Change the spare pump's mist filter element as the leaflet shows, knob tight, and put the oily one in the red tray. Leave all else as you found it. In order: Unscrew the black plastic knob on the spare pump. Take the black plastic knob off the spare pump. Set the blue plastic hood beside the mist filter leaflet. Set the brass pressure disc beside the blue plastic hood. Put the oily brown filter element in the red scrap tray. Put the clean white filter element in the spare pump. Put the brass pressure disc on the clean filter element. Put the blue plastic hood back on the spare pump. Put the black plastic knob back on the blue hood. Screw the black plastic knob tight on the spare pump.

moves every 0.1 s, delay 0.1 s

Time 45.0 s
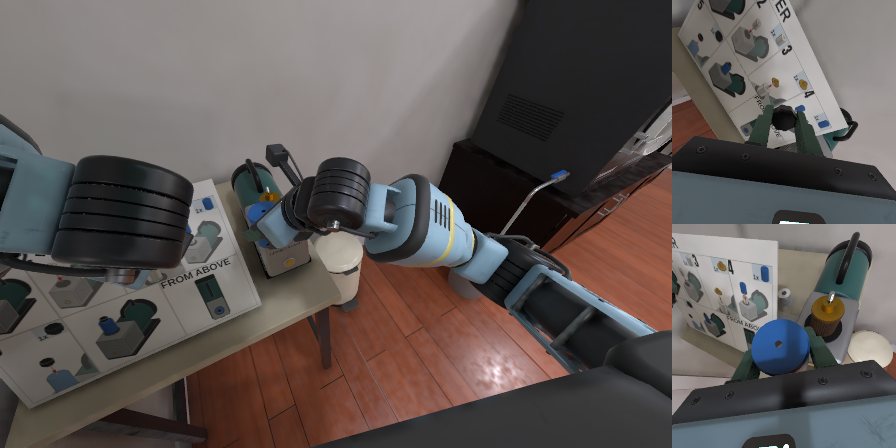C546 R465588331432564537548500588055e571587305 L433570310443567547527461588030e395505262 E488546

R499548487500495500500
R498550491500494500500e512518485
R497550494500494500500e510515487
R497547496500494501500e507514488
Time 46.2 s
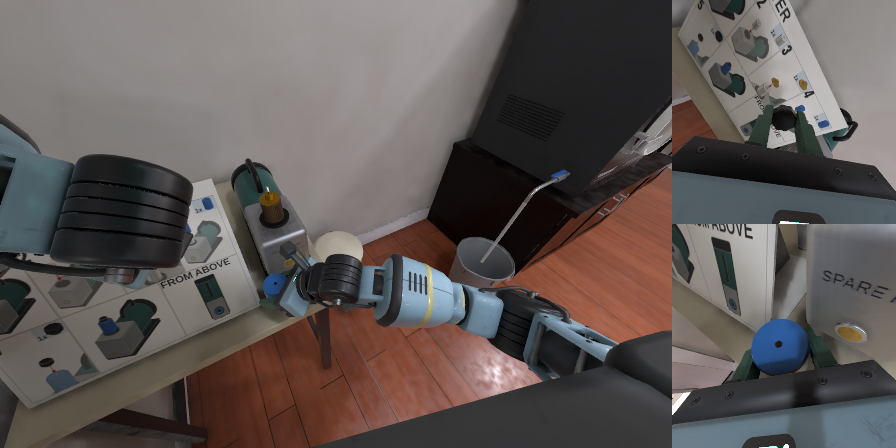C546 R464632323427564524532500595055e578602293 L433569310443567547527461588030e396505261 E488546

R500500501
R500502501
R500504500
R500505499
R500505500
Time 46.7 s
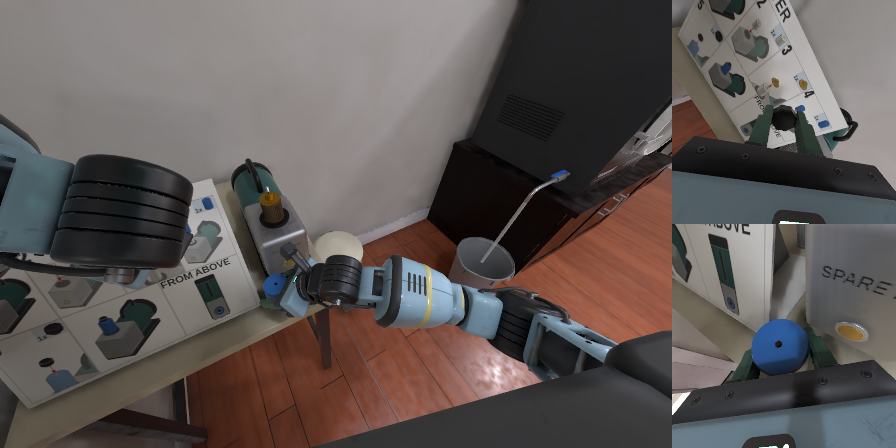C546 R464633323427564524532500595055e578603292 L433569310443567547527461588030e395505262 E488546

R500504500
R500504500
R500500500
hold
hold
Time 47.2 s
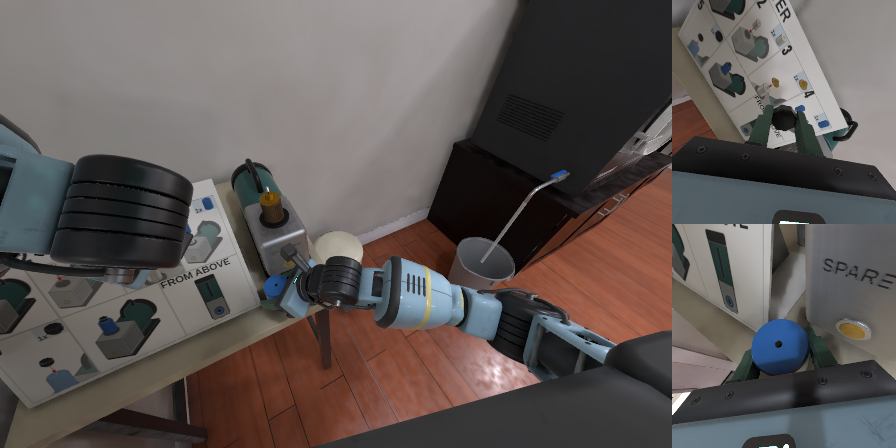C546 R464634323427564524532500595055e578603292 L433569310443567547527461588030e395505262 E488546

hold
hold
hold
R500500500500500500521
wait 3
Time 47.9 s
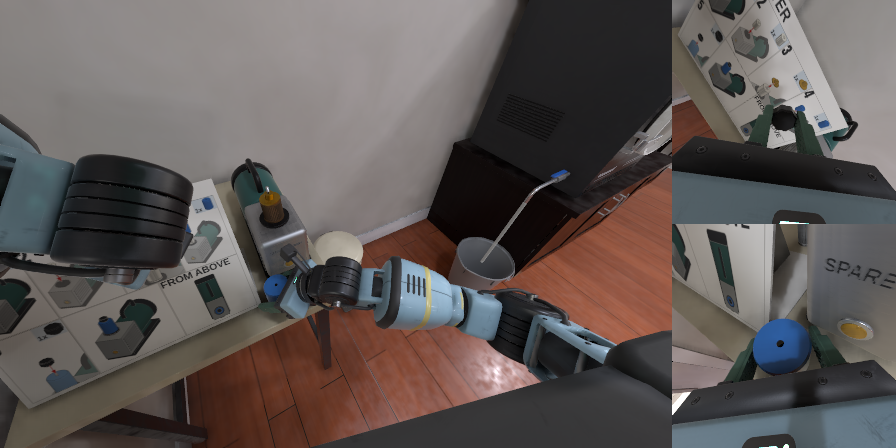C546 R463634322427564524531501595073e578603292 L433569310443567547527461588030e395505262 E488546

hold
R503493504
R505483503
R506472502
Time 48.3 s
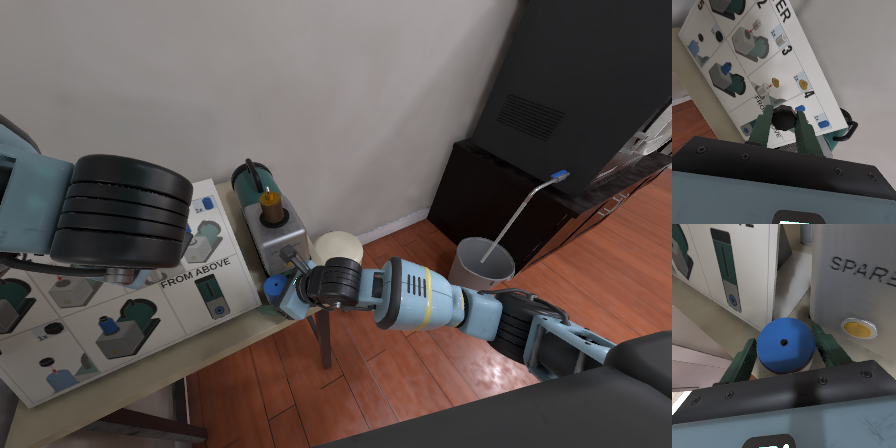C546 R464633322427564523531501595075e579603292 L433569310443567547527461588030e396505262 E488546

R507466500
R509461499
R510455502500500499500
R512453507500500498500e506474518
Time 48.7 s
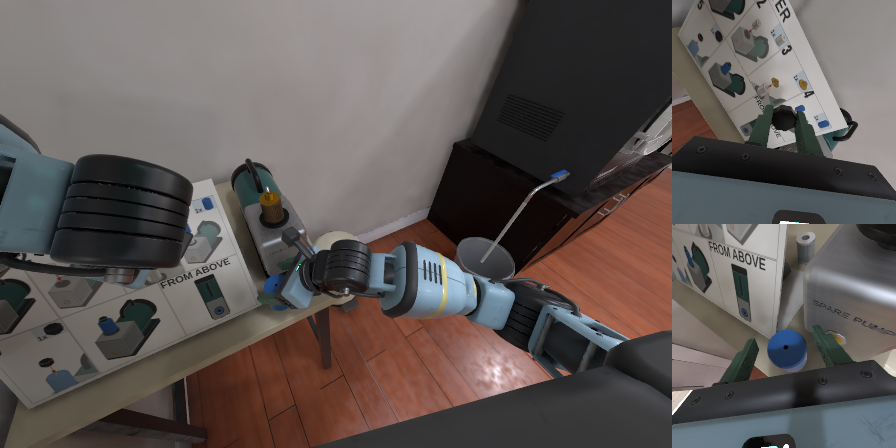C546 R467619322427564524532500595076e581599295 L433569310443567547527461588030e395505262 E488546

R514453511500500498500e506471519
R514454516499500498500
R513456520
R511457525
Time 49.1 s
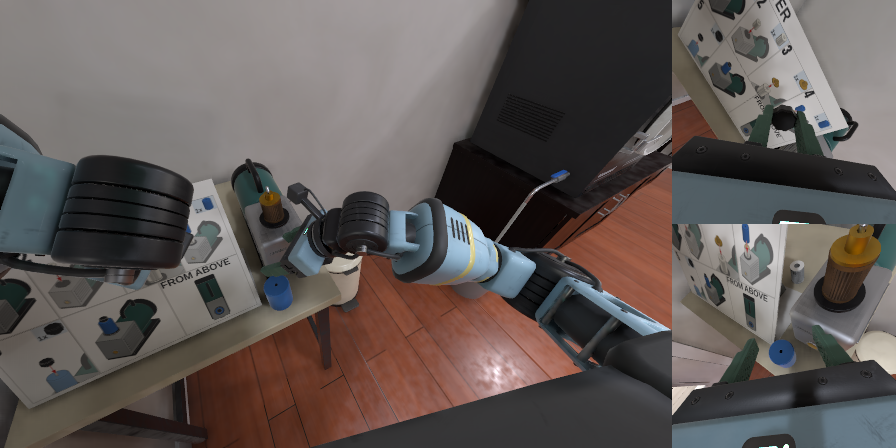C546 R473595328429566524532500595076e584584305 L433570310443567547527461588030e395505262 E488546

R509459529
R506463530501501501500
R503468529
R500478524501500502500
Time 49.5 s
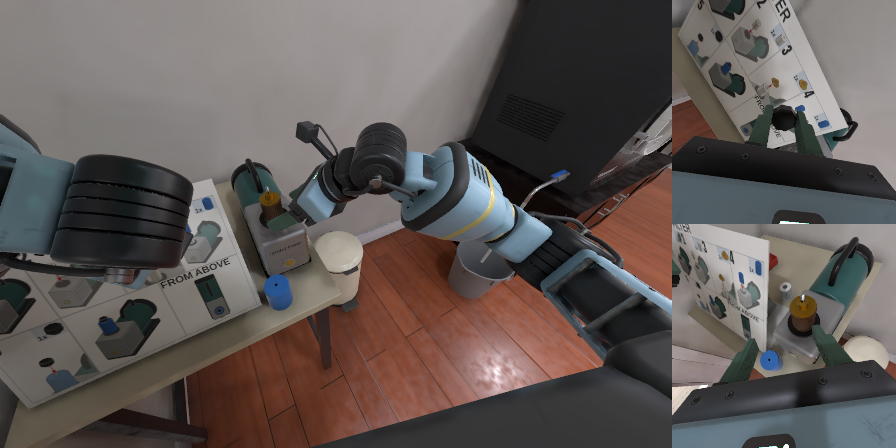C546 R477580339429565525533500595076e583576308 L433569310443567547527461588030e396505262 E488546

R496488517
R496496510
hold
hold
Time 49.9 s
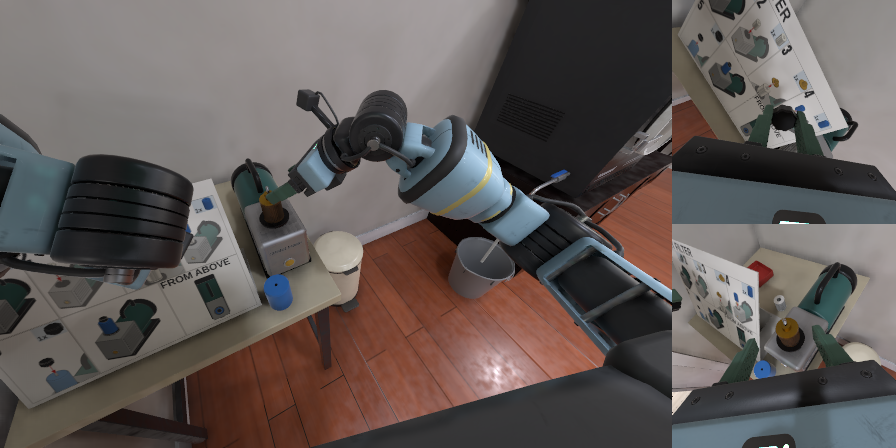C546 R476573347427564525532500595076e580572311 L433569310443567547527461588030e396505262 E488546

hold
hold
R494505503500500500460
R487511505
R482516507
